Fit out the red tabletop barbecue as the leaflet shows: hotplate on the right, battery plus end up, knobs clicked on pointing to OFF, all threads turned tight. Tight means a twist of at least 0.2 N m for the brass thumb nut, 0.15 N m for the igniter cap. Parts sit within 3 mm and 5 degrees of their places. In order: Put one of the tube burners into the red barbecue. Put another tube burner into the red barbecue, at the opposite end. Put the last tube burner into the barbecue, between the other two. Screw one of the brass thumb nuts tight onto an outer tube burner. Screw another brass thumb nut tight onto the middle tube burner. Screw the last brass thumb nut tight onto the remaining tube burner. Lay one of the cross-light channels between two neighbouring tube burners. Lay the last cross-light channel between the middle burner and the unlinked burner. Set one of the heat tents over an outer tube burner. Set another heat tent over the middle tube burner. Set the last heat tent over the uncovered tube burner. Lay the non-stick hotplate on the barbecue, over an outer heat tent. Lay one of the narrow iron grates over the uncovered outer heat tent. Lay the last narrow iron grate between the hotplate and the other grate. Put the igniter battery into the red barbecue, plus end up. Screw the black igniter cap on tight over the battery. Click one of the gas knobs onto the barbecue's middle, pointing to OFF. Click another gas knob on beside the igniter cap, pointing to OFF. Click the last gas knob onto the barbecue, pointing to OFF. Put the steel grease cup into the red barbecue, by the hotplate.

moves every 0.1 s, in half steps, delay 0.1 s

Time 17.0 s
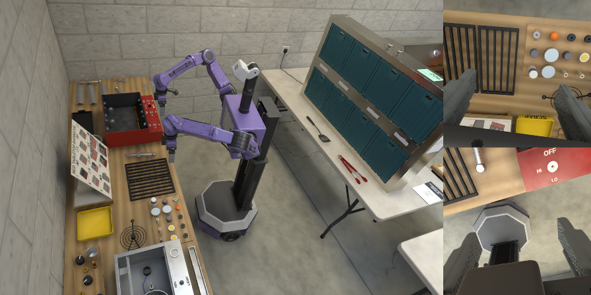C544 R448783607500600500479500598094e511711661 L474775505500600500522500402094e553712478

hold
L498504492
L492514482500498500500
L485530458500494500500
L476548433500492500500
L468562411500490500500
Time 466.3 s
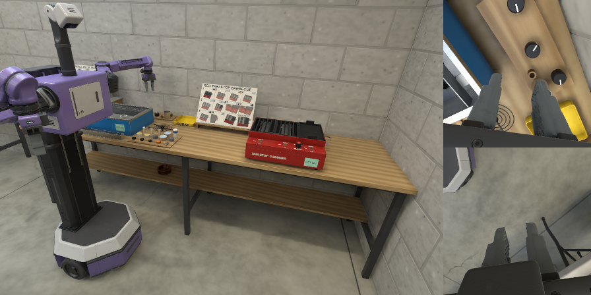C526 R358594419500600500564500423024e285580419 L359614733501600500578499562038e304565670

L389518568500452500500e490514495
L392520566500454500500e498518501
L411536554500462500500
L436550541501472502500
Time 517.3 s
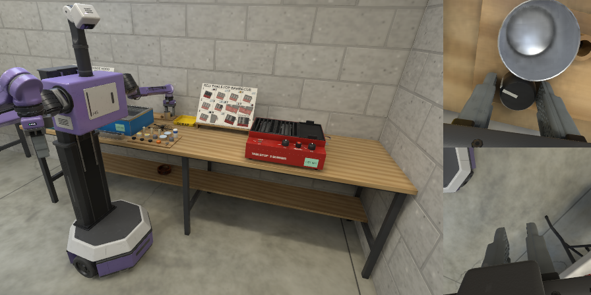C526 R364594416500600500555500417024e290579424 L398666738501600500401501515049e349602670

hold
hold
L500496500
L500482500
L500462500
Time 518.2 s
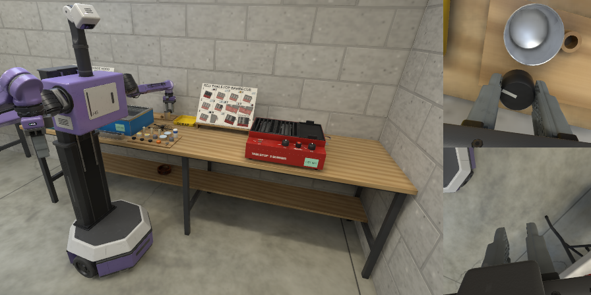C526 R364594416500600500555500417024e290579424 L398656738501600500401501516038e347599671

L540394437498548501500e481468503
L554416416498564501500e484478501
L565442400498576501500e491488501
L569462392498582501500e498496501
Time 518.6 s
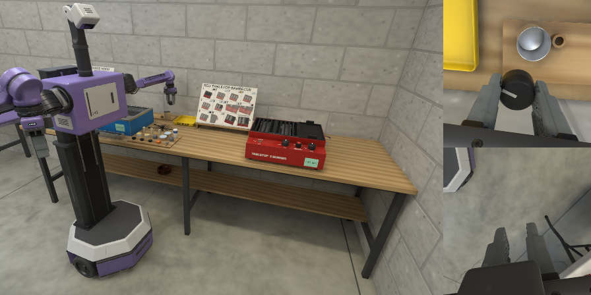C526 R364594416500600500555500417024e290579424 L403637729501600501408500539038e343593672

L572474389498586501500e506502501
L572476389498586501500e515500505
L572476389498586501500e523502507
L572476389498586501500
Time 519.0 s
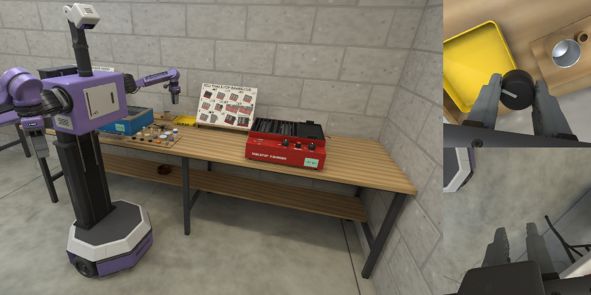C526 R364594416500600500555500417024e290579424 L415631711500600501438499578038e343593672

L572476389498586501500
L572478389498586501500
L572478389497586499500
L573476390497586499500e560496512
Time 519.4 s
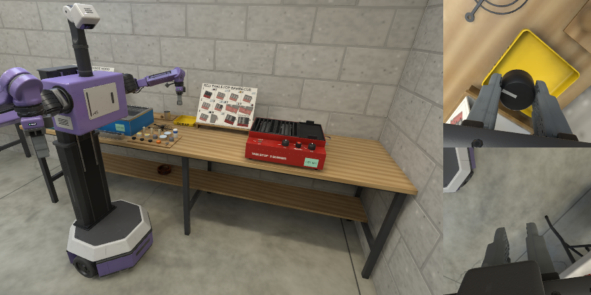C526 R364594416500600500555500417024e290579424 L428627692500600501484499599038e348591673

L573476390499586498500e570498510
L573476390500586500500
L572476389500586500500
L570476390500584500500
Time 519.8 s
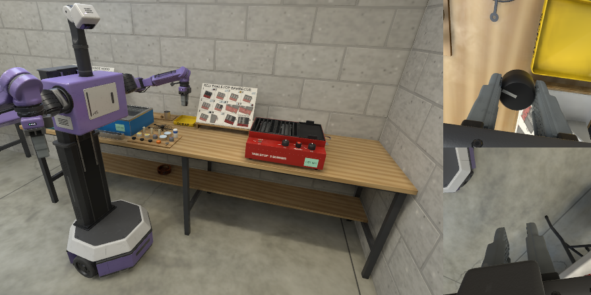C526 R364594416500600500555500417024e290579424 L440623673500600500535500594038e359590675

L570476390500584500500
L571476391499584498500
L571474391499584498500
L571476391499584498500
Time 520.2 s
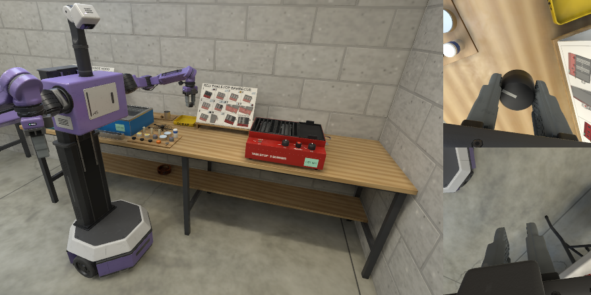C526 R364594416500600500555500417024e290579424 L453619654500600501577500564038e375586676

L570476390500584500500
L571476391500584500500
L571476391500584500500
L571476391499584498500
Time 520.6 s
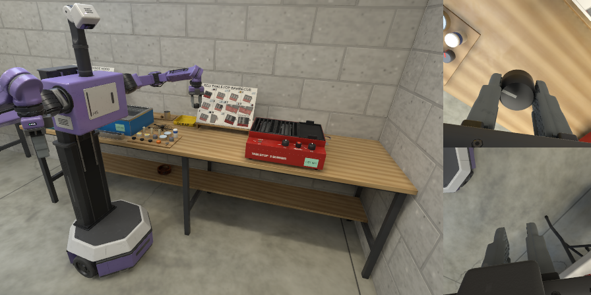C526 R364594416500600500555500417024e290579424 L465615635499600501598501519038e392577672

L571474391499586498500
L571474391497586499500
L571476391497584499500
L573476390499584498500
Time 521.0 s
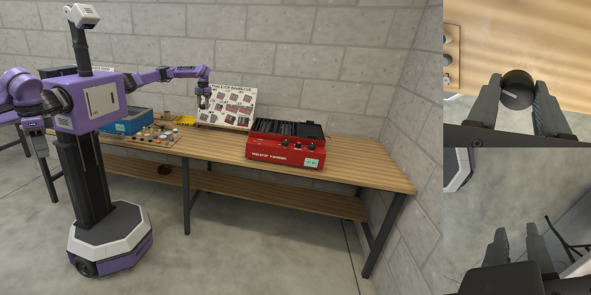C526 R364594416500600500555500417024e290579424 L477611616499600501595501468038e409566662

L573476390499584498500
L573476390499584498500
L571476391499584498500
L571476391499584498500e562496385
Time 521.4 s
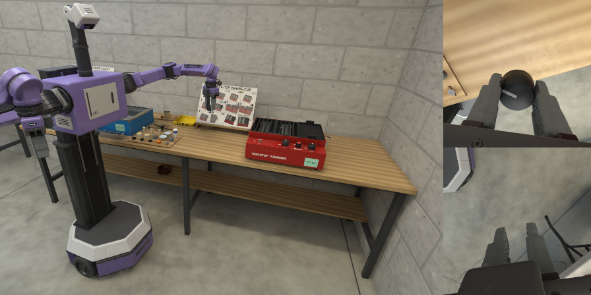C526 R364594416500600500555500417024e290579424 L489606597499600501567502426038e423559646

L573476390498584497500
L572476393499584498500
L566482402499576498500
L555488415499566498500
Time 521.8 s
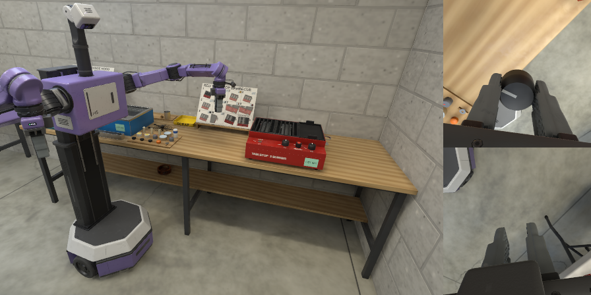C526 R364594416500600500555500417024e290579424 L502602578499600501522501403038e433558624

L536502444499542498500
L521510473499522498500
L508512495
L504506502499502498500
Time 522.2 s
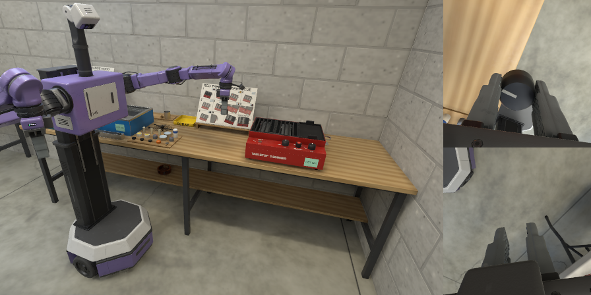C526 R364594416500600500555500417024e290579424 L509602566499600501492501400038e436560605

hold
hold
hold
L500500500 B501500499
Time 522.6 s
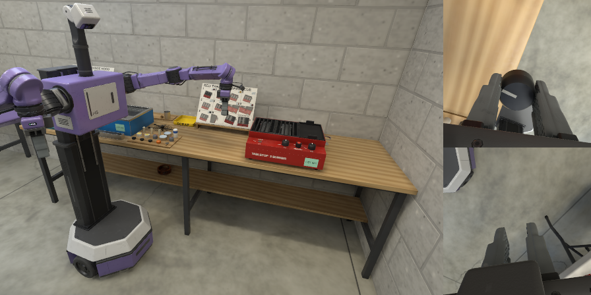C526 R364594416500600500555500417024e290579424 L509602567500600501491501400038e436560605

B508500493
B522500481
L502502496 B538499466
R507504493 B551498454
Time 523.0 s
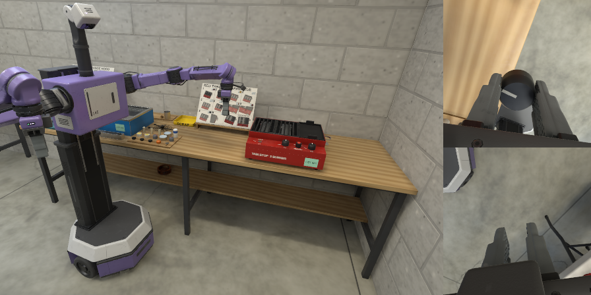C526 R363594415501600500554499416024e291579423 L512602563501600500489500401038e440560602

R506506491 B559497447
L503502493 B563497445
R496500500 B560497448
B553498454
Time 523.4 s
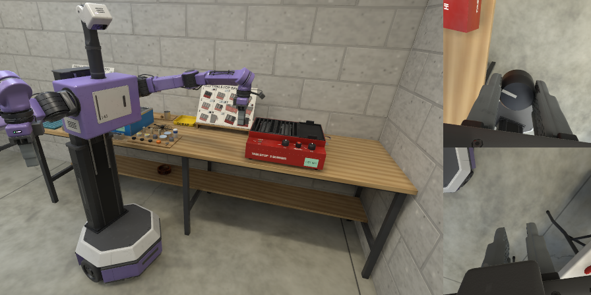C526 R365594401500600500542500409024e293579420 L532603527500600501475501403038e466560577

B541498465
R498498504 B526499478
L495496508499500498500 B511500494
R497496507 L495494510 B506500513
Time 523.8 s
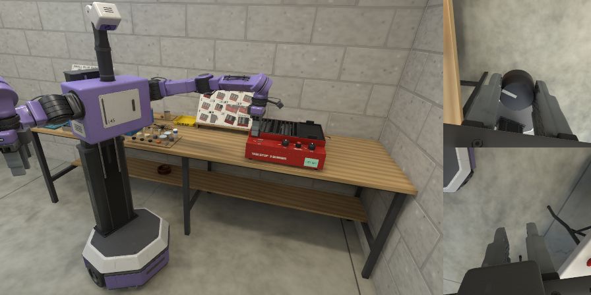C526 R365595390500600500532500405024e295579418 L545603497500600501465501406038e483560554

B511500530
R506498501 L503500505 B519500547
L509508499 B526501561
R511504495 L509508499 B530502571
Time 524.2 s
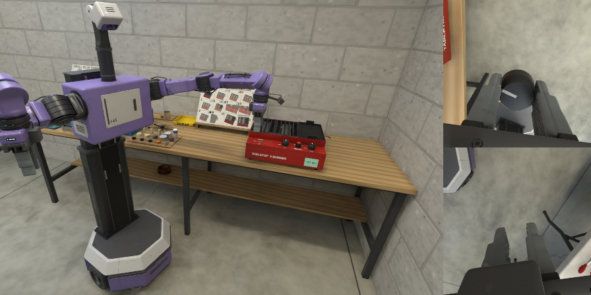C526 R376594390501600500538499407024e307579411 L548602509501600501472501404038e485560561

R504500502 L503502505 B532502576
R500496507 L498498508 B532502575
B530502570
B527501562
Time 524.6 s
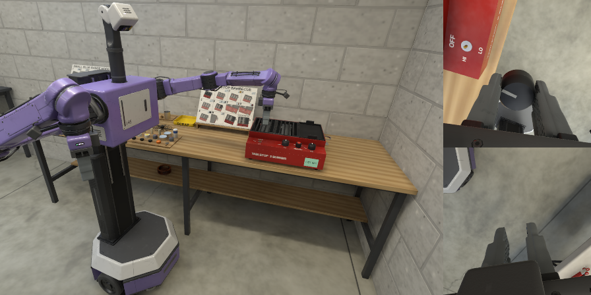C526 R417594388500600500556500417024e343579395 L561603540500600501491501400038e488560579

L501500497 B521501548
R496500498 B514500533
L496496498
R490498499 L495494496
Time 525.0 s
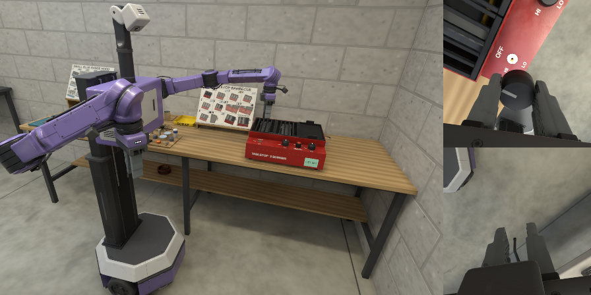C526 R445594393500600500567500426024e371579389 L566603564500600501506501400038e487560592

hold
hold
R502500499
hold
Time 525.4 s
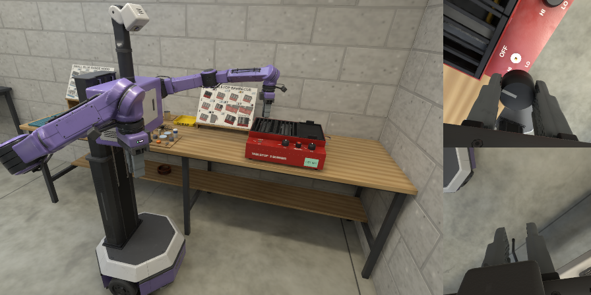C526 R445594393500600500567500426024e371579389 L565602564501600501506501400038e487560591

hold
hold
hold
hold
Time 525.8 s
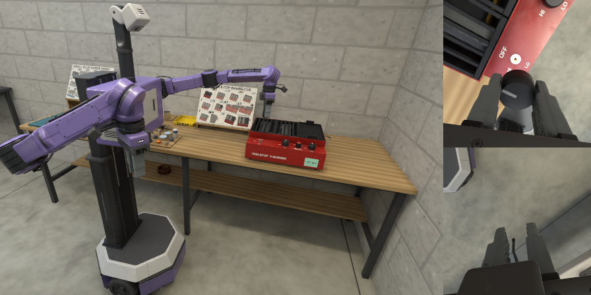C526 R445594393500600500567500426024e371579389 L566603564500600501506501400038e487560591

hold
hold
L496502500
L493512500
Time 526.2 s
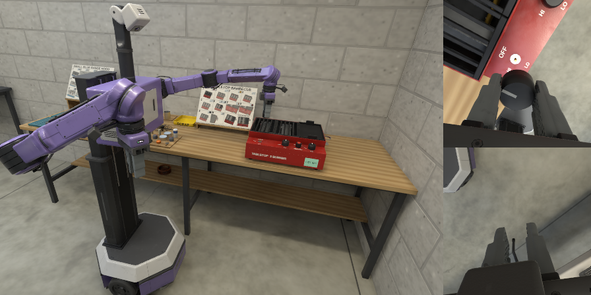C526 R445594393500600500567500426024e371579389 L566603564500600501506501400038e487560591

L487548501
L482586505
L482608505
L486602504498500501500
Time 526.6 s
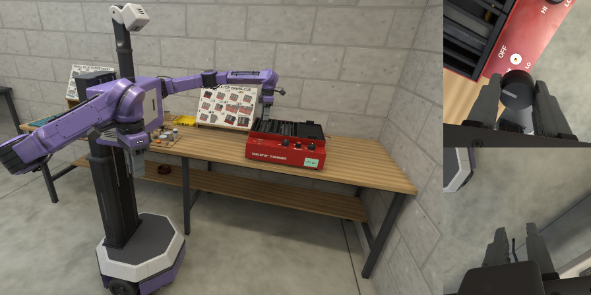C526 R445594393500600500567500426024e371579389 L564609564500600501506501400038e487562596

L491574501
L496546500
L500520500
L500508500
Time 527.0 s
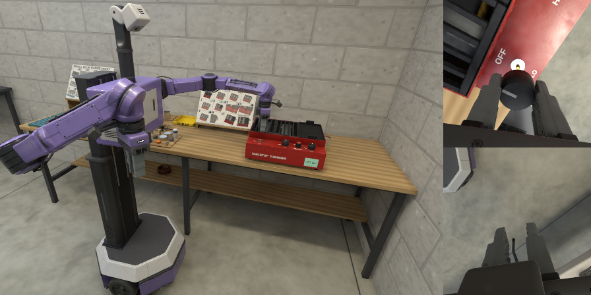C526 R445594393500600500567500426024e371579389 L562624564500600501506501400038e486567600

hold
hold
hold
L500512500e503510498
L499526498e501518502
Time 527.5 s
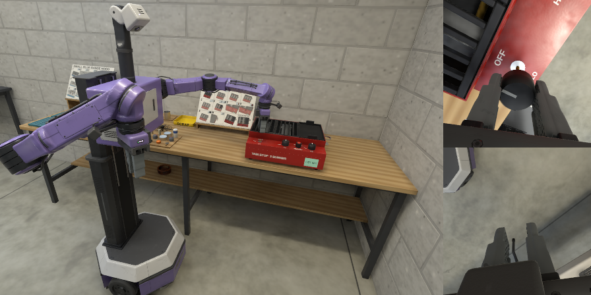C526 R445594393500600500567500426024e371579389 L562625564500600501506501400038e486568601

L499548498e503528501
L500558500
L499556503
L500542500500500500500
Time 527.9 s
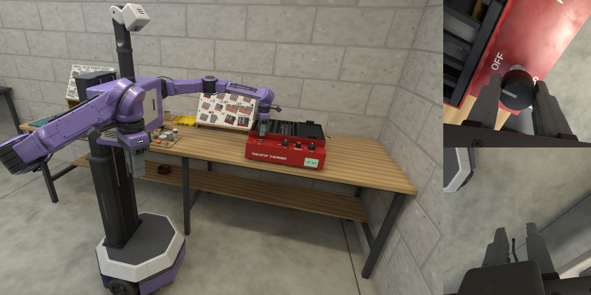C526 R445594393500600500567500426024e371579389 L562632564500600501506501400038e487572600

L500526500
L500518500
L500510500
hold
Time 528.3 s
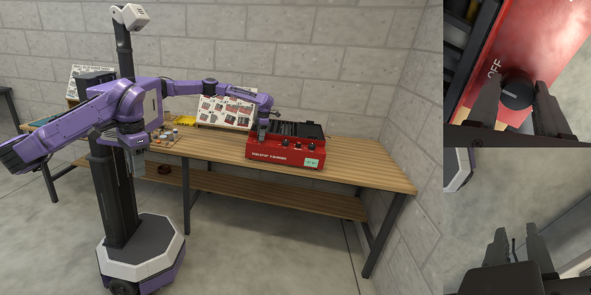C526 R445594393500600500567500426024e371579389 L562638564500600501506501400038e487574600

hold
hold
hold
L501506502
L501510502
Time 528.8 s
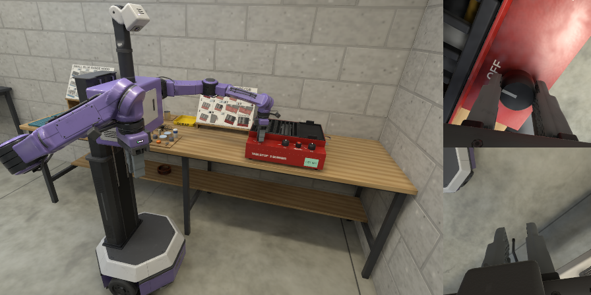C526 R445594393500600500567500426024e371579389 L562638564500600501506501400038e487574600

L501518502
L501518502
L501518502
L501522502
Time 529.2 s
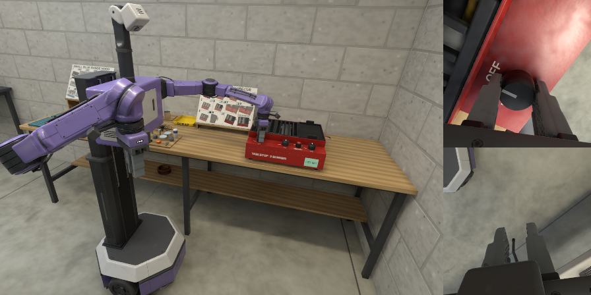C526 R445594393500600500567500426024e371579389 L562640564500600501506500400038e487575600

hold
hold
L501514502
L501506502
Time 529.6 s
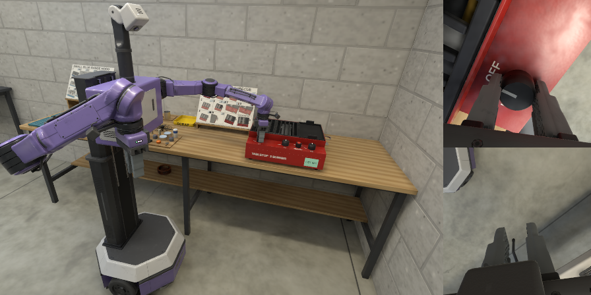C526 R444594393501600500567500426024e371579389 L562640564500600501506501400038e487575600

L501498502
L501492502
hold
hold
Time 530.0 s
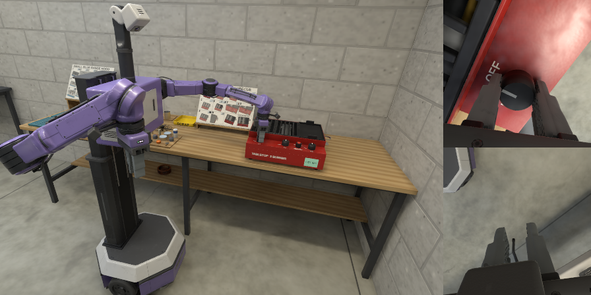C526 R445594393500600500567500426024e371579389 L562640564499600501506501400038e487575600

hold
L503492501500500500510
hold
L500494500
hold
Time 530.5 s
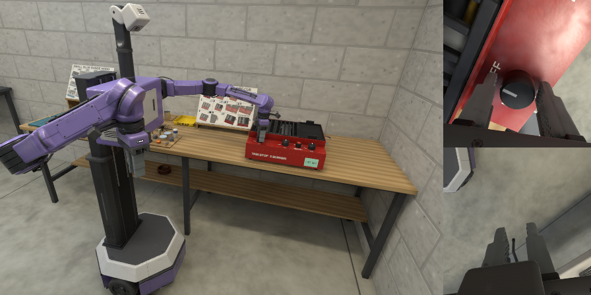C526 R445594393500600500567500426024e371579389 L562639564499600500506500400048e487574600

L498492501
L500474500
L494446506500498500500
L486414516500494500500e489466528
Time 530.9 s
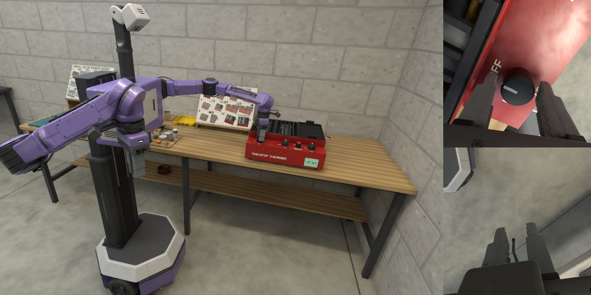C526 R445594393500600500567500426024e371579389 L562637564499600501506501400048e487573600

L469398536500486500500e477460557
L450402560500478500500
L431428582500470500500
L417454597499464503500
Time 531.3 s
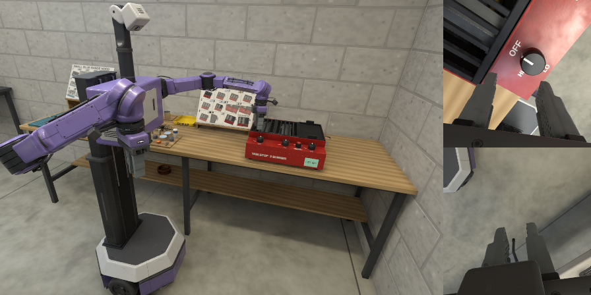C526 R445594393500600500567500426024e371579389 L556620571500600501515501401048e484567608

L410474604499460503500
L408486605499460503500
L409490607501460502500
L407490608499460503500
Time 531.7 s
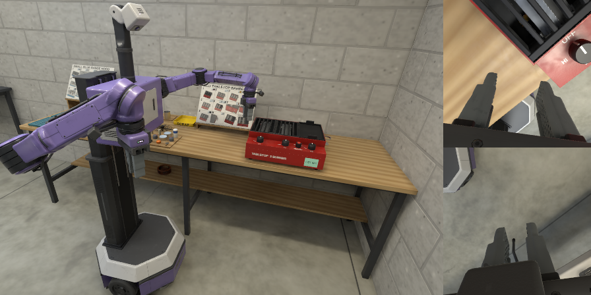C526 R445594393500600500567500426024e371579389 L541615588500600500537500407048e470564628

L407490608499460503500
L406490606499460503500
L406490606501460502500
L406490606501460502500
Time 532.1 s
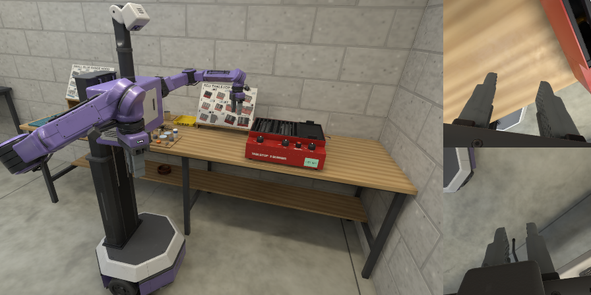C526 R445594393500600500567500426024e371579389 L526613607501600500558499418048e453567642

L406490606501460502500
L405490605499460503500
L404490603499458503500
L403490601499458503500
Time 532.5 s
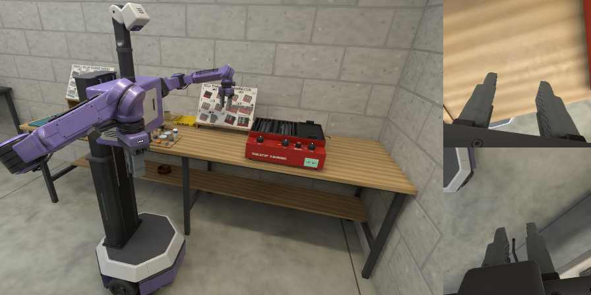C526 R445594393500600500567500426024e371579389 L509611625501600499575499434048e434576650

L400490601501460502500e402536505
L399490599501460502500
L398490600502460503500
L399490599501460502500e404502490
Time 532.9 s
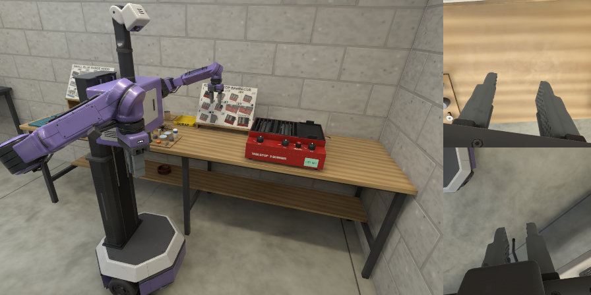C526 R445594393500600500567500426024e371579389 L493610642501600499589499455048e416584651

L399490599501460502500e402480487
L399488599501460502500e404474483
L397488598501460502500e411470478
L398486597501460502500
